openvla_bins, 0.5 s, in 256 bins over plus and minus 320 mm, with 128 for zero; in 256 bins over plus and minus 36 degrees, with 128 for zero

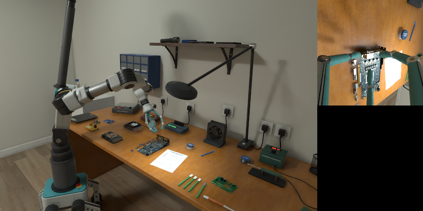R -9 176 1435, 42 90 -12, 23 -23 -95, 53, tips 0 -34 200, 28 16 200, -28 16 200. Base. Camera 1415, 2 -96 -29

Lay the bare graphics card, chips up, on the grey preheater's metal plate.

134 142 127 128 128 128 78 128 128 128 128 128 128 128 128 128 128 128 128
